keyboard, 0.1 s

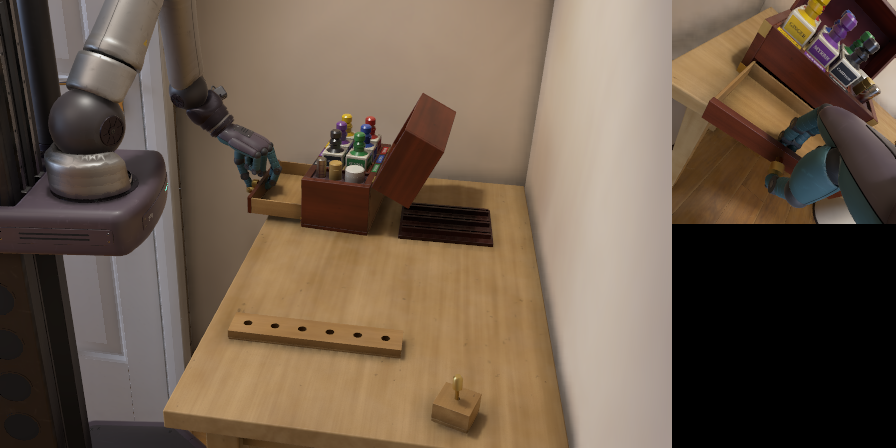R -141 634 1435, 12 99 -1, 98 -12 -17, 26, tips 16 24 125, 23 65 126, 6 65 125, -10 43 56, -22 42 51. Base. Camera 667, 1 45 89, 100 -3 0

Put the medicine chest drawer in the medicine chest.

> d2 x15 thumb -1 -1 0
